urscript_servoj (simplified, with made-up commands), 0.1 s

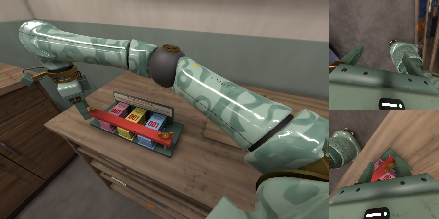R joints 112 3 -86 55 135 -122 10, 620 -24 99, -1 -1 -100, 100 -9 -1, 59. L joints -32 76 63 139 147 -136 90, 320 404 58, 0 0 -100, 0 -100 0, 110. Torso joints 197. Base. Head -37 41. Camera 199 -50 386, 60 -45 -66, -60 -80 0
right: servoj([1.9622, 0.0542, -1.4954, 0.9560, 2.3643, -2.1366, 0.1669])
right: rq_move(117)
left: servoj([-0.5508, 1.3289, 1.0922, 2.4235, 2.5600, -2.3819, 1.5644])
left: rq_move(0)
set_torso([0.197])
set_base([0.000, 0.000, 0.0000])
set_head([-0.6428, 0.7241])

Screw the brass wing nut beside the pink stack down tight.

right: servoj([1.9545, 0.0360, -1.4840, 0.8839, 2.3395, -2.1398, 0.1126])
set_base([0.000, 0.000, -0.0001])
